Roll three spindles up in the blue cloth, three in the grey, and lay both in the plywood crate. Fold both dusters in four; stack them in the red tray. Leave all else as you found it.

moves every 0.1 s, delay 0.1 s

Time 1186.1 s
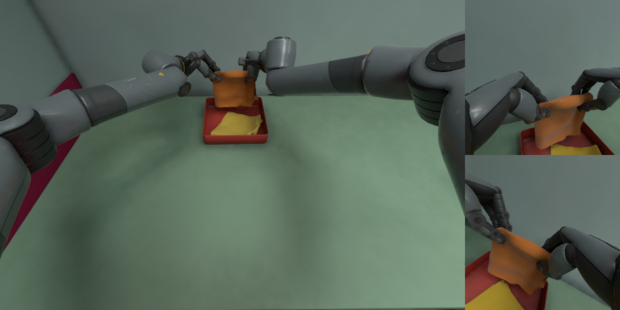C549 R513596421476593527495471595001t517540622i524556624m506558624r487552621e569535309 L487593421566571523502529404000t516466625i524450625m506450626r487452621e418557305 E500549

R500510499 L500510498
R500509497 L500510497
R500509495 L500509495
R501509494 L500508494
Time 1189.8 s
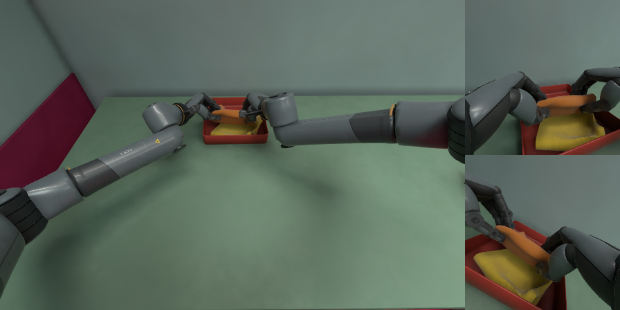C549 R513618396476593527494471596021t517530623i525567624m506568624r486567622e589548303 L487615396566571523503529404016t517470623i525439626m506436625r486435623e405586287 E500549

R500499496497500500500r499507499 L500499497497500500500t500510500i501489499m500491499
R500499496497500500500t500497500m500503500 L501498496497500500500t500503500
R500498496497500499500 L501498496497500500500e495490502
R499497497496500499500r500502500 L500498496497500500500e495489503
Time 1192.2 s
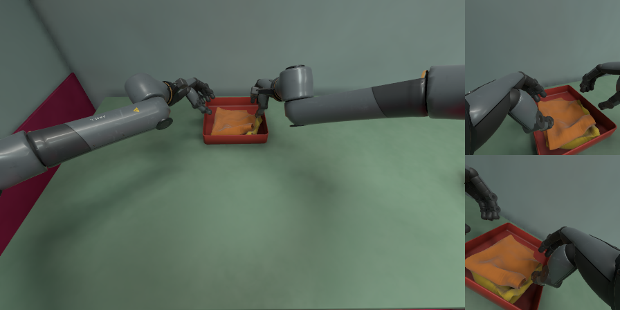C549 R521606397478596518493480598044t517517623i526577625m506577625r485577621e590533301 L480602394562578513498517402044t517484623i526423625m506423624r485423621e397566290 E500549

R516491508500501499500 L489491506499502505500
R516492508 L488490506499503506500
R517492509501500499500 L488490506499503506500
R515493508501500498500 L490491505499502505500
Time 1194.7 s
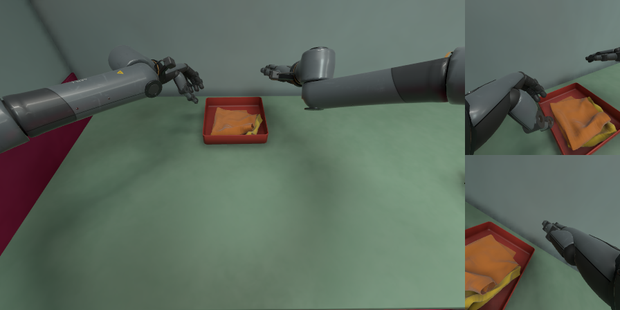C549 R534599403481596519493479598024t558603574i533643596m506644610r478644597e591527299 L471595399551586507491514401044t517484623i526423625m506423624r485423621e398553293 E500549

Rm500497502
Rm500497502r500501500
Rm500497502
Rr500501499
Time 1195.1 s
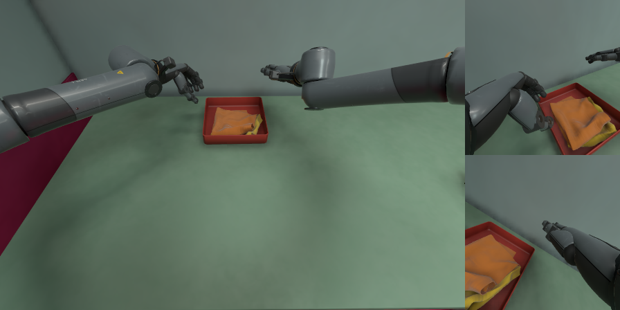C549 R534599403481596519493479598022t558603574i533643596m506640613r478644597e591527299 L471595399551586507491514401044t517484623i526423625m506423624r485423621e398553293 E500549

Rm500498501r500502497
Rm500498501
Rm500498501r500502497
Rm500498501
Rm500498501r500502497
R497501499499500499500
R493503499497500498500
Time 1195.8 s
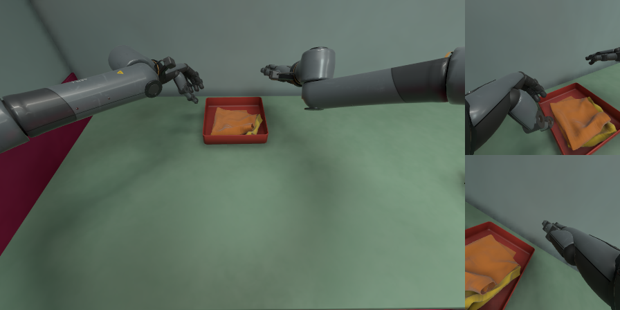C549 R534599403482596519493479598019t558603574i533643596m506635616r478645597e591527299 L471595399551586507491514401044t517484623i526423625m506423624r485423621e398553293 E500549

R487506499495501497500r500502497
R481508499493501496500
R477510499491501495500
R474512498490500495500r500502497
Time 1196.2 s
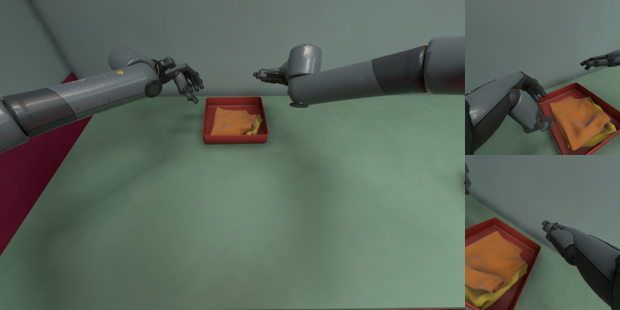C549 R528602402486598511494488599019t558603574i533643596m506635616r478644598e584525302 L471595399551586507491514401044t517484623i526423625m506423624r485423621e398553293 E500549

R475513498489500494500e464500512
R477513499490501494500e465506512
R479513499490501495500r500502497e470512510
R481515498490500495500
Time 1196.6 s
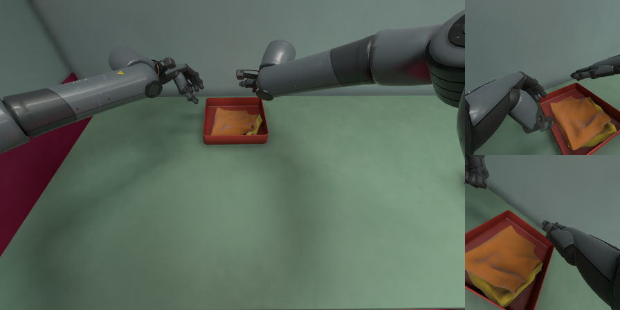C549 R517609401494600495494505600019t558603574i533643596m506635616r478643599e569526307 L471596399551586507491514401044t517484623i526423625m506423624r485423621e398553293 E500549

R484516498492500496500
R487516498493501497500r500502497
R491515499495501497500
R493513499497500498500
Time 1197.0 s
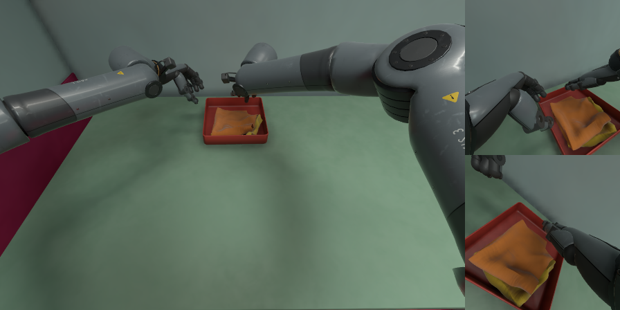C549 R511616400499598482496518598019t558603574i533643596m506635616r478642600e558534310 L471596399551586507491514401044t517484623i526423625m506423624r485423621e398553293 E500549

R496512500498500499500r500503497
R498512500
R499511500
R500509500r500502497
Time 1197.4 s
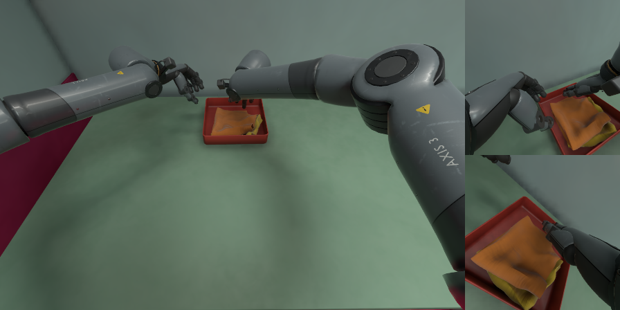C549 R509621400501598479496521598019t558603574i533643596m506635616r478644598e554540311 L471596399551586507491514401044t517484623i526423625m506423624r485423621e398553293 E500549

R500506500r500502497
R500503500r500501498
Rr500499501
hold
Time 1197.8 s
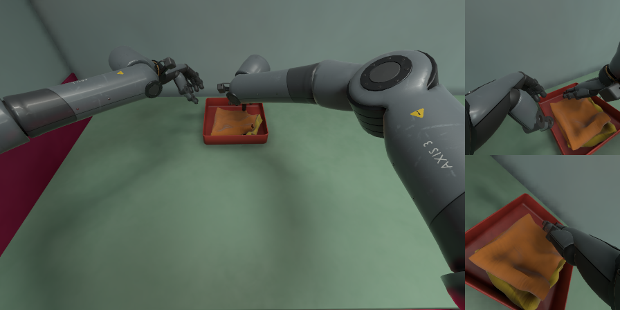C549 R509624400501598479496521598019t558603574i533643596m506635616r478646595e554541312 L471596399551586507491514401044t517484623i526423625m506423624r485423621e398553293 E500549

hold
R500501500
R500502500
R499503500
R500503501
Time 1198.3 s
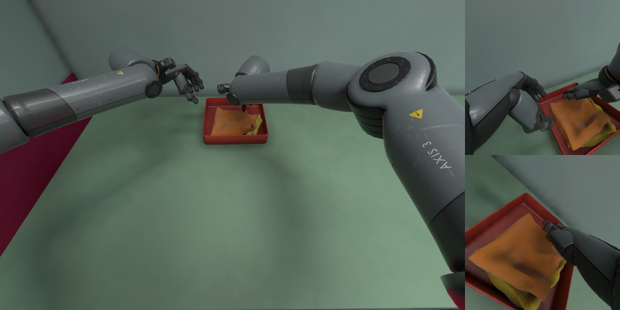C549 R509624400501598479496521598019t557603574i533643596m506635616r478644597e553542312 L471596399551586507491514401044t517484623i526423625m506423624r485423621e398553293 E500549

R500503501
R500503500
R500502500
R500501500
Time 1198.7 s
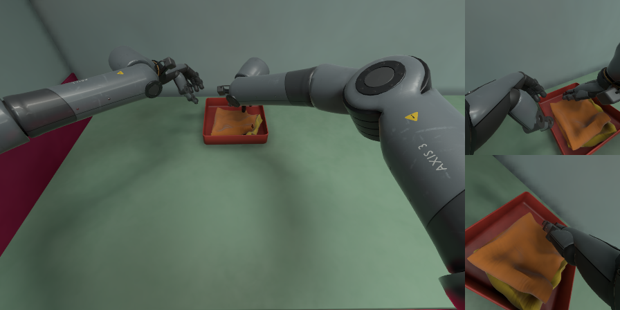C549 R509626400501598479496521598019t558603574i533643596m506635616r478644597e553543312 L471596399551586507491514401044t517484623i526423625m506423624r485423621e398553293 E500549

R500501500
hold
R500502500
R500500500
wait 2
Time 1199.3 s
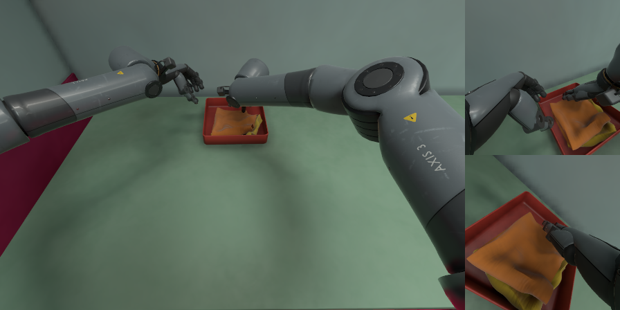C549 R509626400501598480496520598019t558603574i533643596m506635616r478644597e553543312 L471596399551586507491514401044t517484623i526423625m506423624r485423621e398553293 E500549

hold
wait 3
R501500499
R502501498
R502501497
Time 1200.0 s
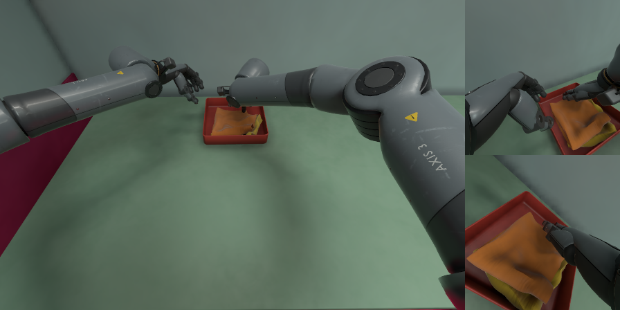C549 R509626400501598480496520598019t558603574i533643596m506635616r478644597e553543312 L471596399551586507491514401044t517484623i526423625m506423624r485423621e398553293 E500549

R502500496
R502500496
R502500496
R502500496
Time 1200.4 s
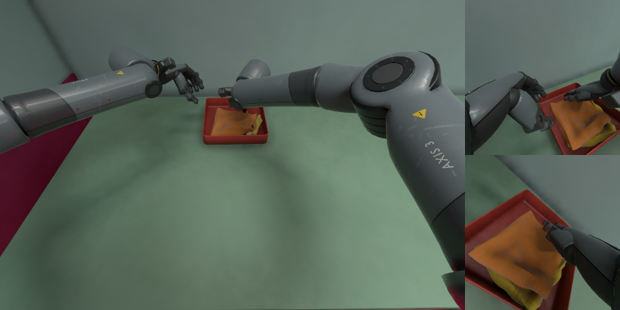C549 R510626399501598480496520598020t558603574i533643596m506636616r478644597e555542312 L471596399551586507491514401044t517484623i526423625m506423624r485423621e398553293 E500549

R502500496
R502500496
R503500497
R503500497
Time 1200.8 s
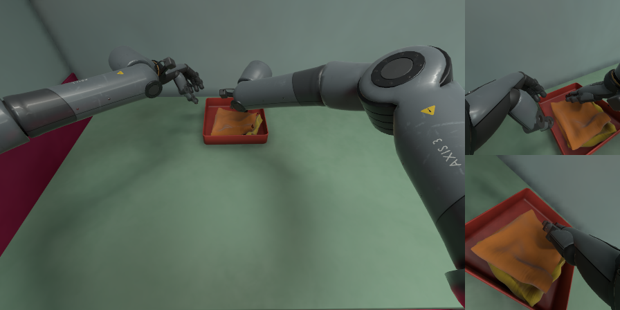C549 R511626397501598480496520598020t558603574i533643596m506636616r478644597e557540311 L471596399551586507491514401044t517484623i526423625m506423624r485423621e398553293 E500549

R501500497
hold
hold
hold
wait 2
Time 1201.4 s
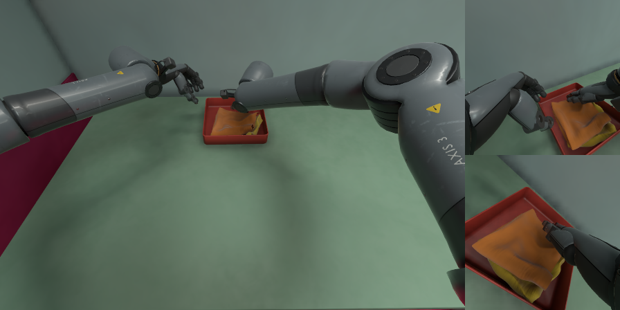C549 R511626396501598480496520598020t558603574i533643596m506636616r478644597e558539311 L471596399551586507491514401044t517484623i526423625m506423624r485423621e398553293 E500549

R500499500
R500498500
R501495499
R501492499
R501490498
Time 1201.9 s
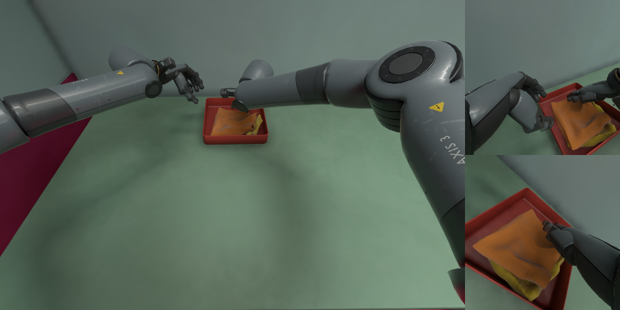C549 R512625396501598479496521598019t558603574i533643596m506635616r478644597e558538311 L471596399551586507491514401044t517484623i526423625m506423624r485423621e398553293 E500549

R501490497499499499500
R502490494
R503491492500500498500
R504493490500500497500
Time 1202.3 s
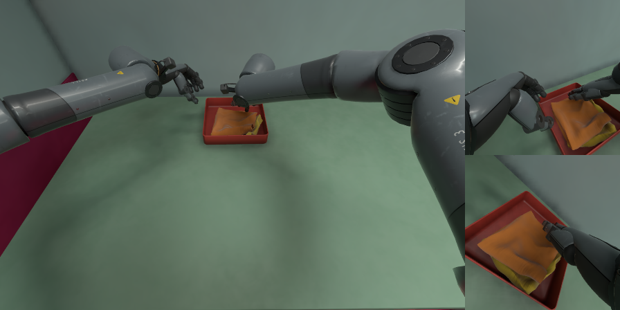C549 R512620394502598479495521598019t557603574i533643596m506635616r478644597e560535311 L471596399551586507491514401044t517484623i526423625m506423624r485423621e398553293 E500549

R503494488500499497500
R504496487500499497500e505486496
R504498487e504486496
R503501487500500498500e504490497
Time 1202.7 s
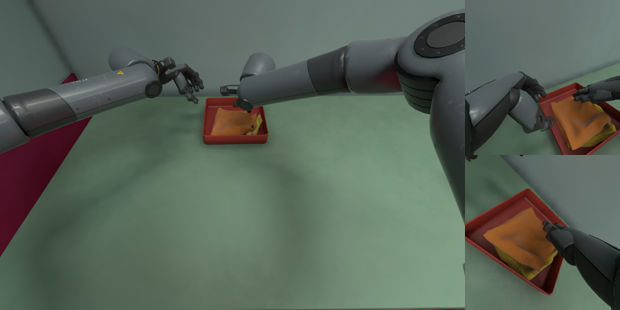C549 R514618389507598479495521598019t557603574i533643596m506635616r478644597e563529309 L471596399551586507491514401044t517484623i526423625m506423624r485423621e398553293 E500549

R502502488500500497500
R502502489500499497500
R502502491
R501502493499500499500
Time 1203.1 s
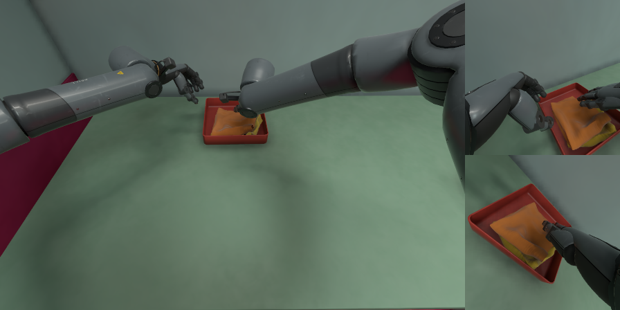C549 R515619384511597480495521598019t557603574i533643596m506635616r478644597e564526308 L471596399551586507491514401044t517484623i526423625m506423624r485423621e398553293 E500549

R501501495499500499500
hold
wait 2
R500501500
R500502500
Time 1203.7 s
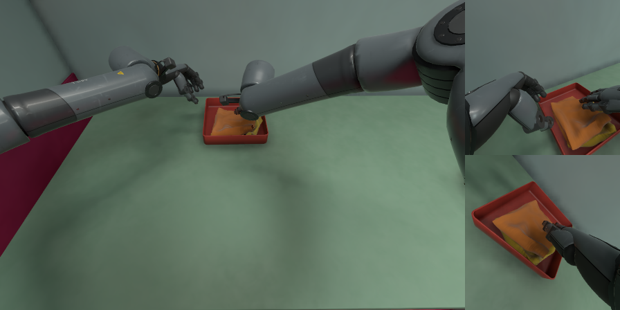C549 R515619383511597479496521598019t557603574i533643596m506635616r478644597e565525308 L471596399551586507491514401044t517484623i526423625m506423624r485423621e398553293 E500549

R500503500
R501504501
R501503501
R500502500
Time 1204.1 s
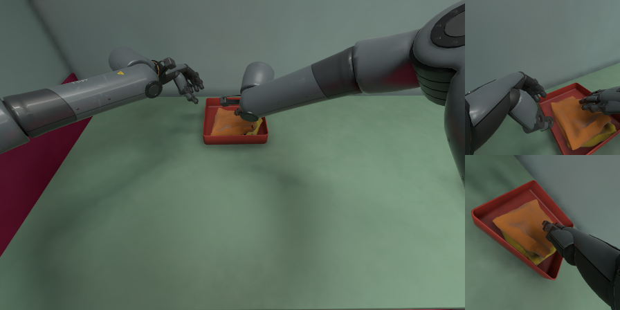C549 R516621383512597479496522598019t557603574i533643596m506635616r478644597e565526308 L471596399551586507491514401044t517484623i526423625m506423624r485423621e398553293 E500549

R500502500
hold
R500501500
R500501500
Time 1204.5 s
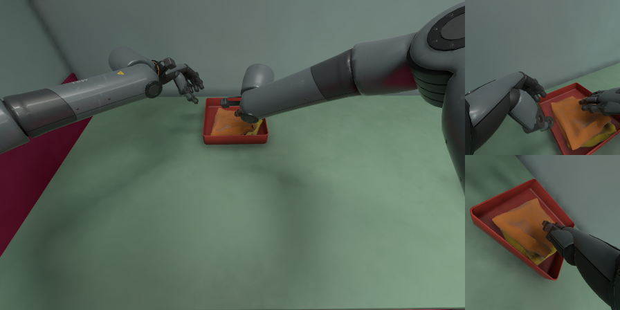C549 R516622383512597479496522598019t557603574i533643596m506635616r478644597e565527308 L471596399551586507491514401044t517484623i526423625m506423624r485423621e398553293 E500549

R500502500
hold
R500502499
hold
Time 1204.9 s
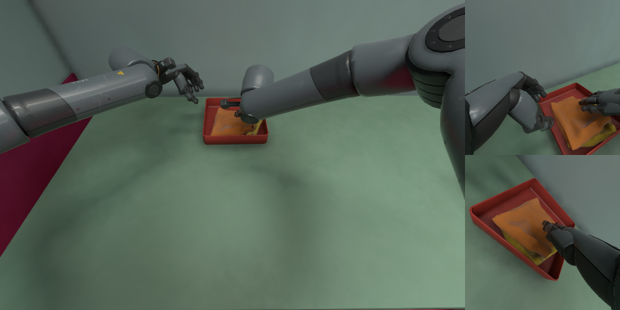C549 R516622383512597479496521598019t557603574i533643596m506635616r478644597e564527308 L471596399551586507491514401044t517484623i526423625m506423624r485423621e398553293 E500549

R500502500
hold
R500502500
hold
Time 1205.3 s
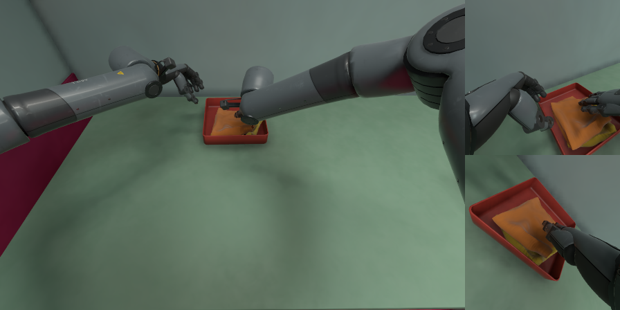C549 R516623383512597479496521598019t557603574i533643596m506635616r478644597e564527308 L471596399551586507491514401044t517484623i526423625m506423624r485423621e398553293 E500549

R500502499
R500502499
hold
R500502500
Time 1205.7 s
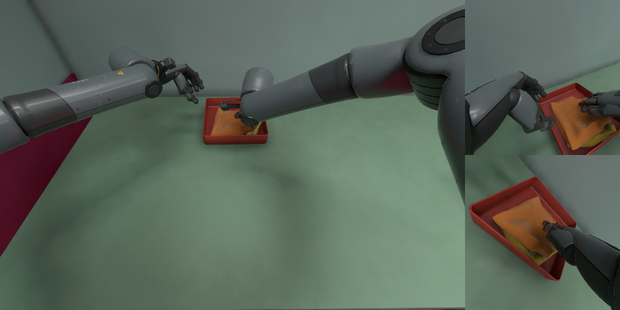C549 R516624383511597479496521598019t557603574i533643596m506635616r478644597e564528309 L471596399551586507491514401044t517484623i526423625m506423624r485423621e398553293 E500549

R500502500
R500502500
R500500500
hold
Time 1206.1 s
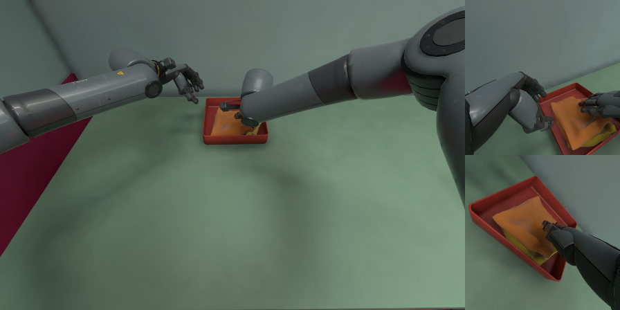C549 R516624383511597479496521598019t557603574i533643596m506635616r478644597e564528309 L471596399551586507491514401044t517484623i526423625m506423624r485423621e398553293 E500549

hold
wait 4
R500500501
R499500502
R498500503
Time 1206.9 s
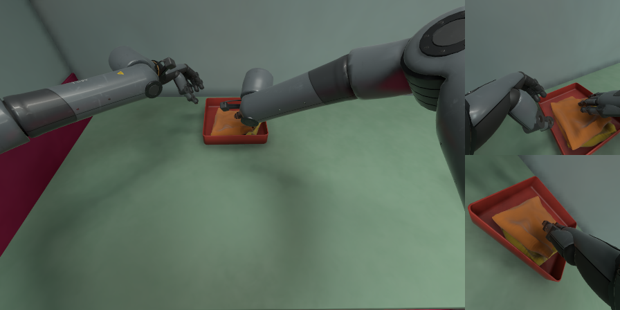C549 R516624383512597479496521598019t557603574i533643596m506635616r478644597e564528309 L471596399551586507491514401044t517484623i526423625m506423624r485423621e398553293 E500549

R498500503
R498500503
R498500503
R498500503
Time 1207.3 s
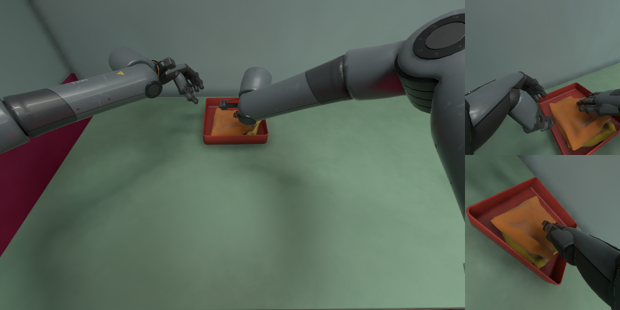C549 R515624385512597479496521598019t557603574i533643596m506635616r478644597e563529309 L471596399551586507491514401044t517484623i526423625m506423624r485423621e398553293 E500549

R498500503
R498500503
R498500503
R499500502
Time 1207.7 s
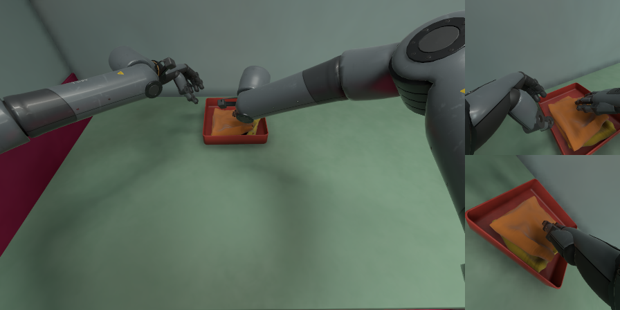C549 R514624386511597479496521598019t558603574i533643596m506635616r478644597e562530310 L471596399551586507491514401044t517484623i526423625m506423624r485423621e398553293 E500549

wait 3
R500500500
hold
hold
R500499500
R500497500
R501494500501500500500
